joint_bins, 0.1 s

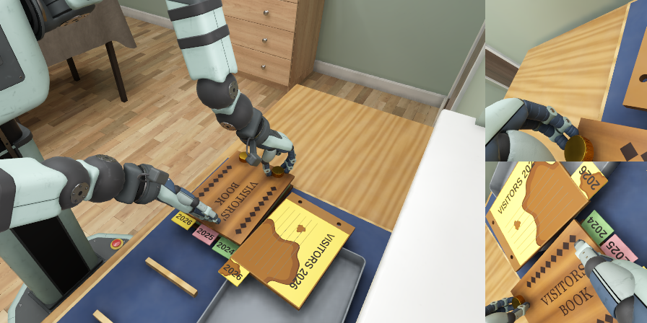R joints 93 7 57 106 7 31 82, 432 179 145, 21 98 -3, 33 -10 -94, 25, tips 46 87 62, 22 121 81, 3 128 86, -14 119 86. L joints 119 6 2 108 33 12 53, 486 340 67, 0 -1 -100, -54 -84 1, 28, tips 12 -21 105, 21 -63 106, 5 -61 105, -8 -36 47. Torso joints 732. Base. Camera 717 -154 595, -40 61 -68, 84 55 1

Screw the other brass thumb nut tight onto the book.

128 128 128 128 128 128 128 87 128 128 128 128 128 128 128 128 128 128 128 128 121 126 135 107 145 93 153 101 128 129 128 127 130 128 128 128 128 128 128 130 128 128 128 128
